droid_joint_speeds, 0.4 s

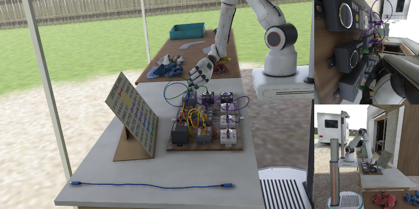R joints 41 33 129 56 77 110, 528 -90 83, 81 14 -57, -17 99 0, 0, tips 24 52 155, 26 78 157, 10 64 88, -15 62 79, -32 60 72. Torso joints 586. Base. Camera 338 1661 687, 20 -91 -36, -98 -17 -11

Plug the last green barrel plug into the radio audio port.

[0.01, 0.02, 0.00, 0.02, 0.01, -0.07, 1.00, 0.000, 0.005, -0.002, 0.000, -0.005, -0.002, 0.000, 0.000, 0.000, 0.000, 0.000, 0.000, 0.000, 0.000, 0.000, 0.000, 0.000, 0.000, 0.000]
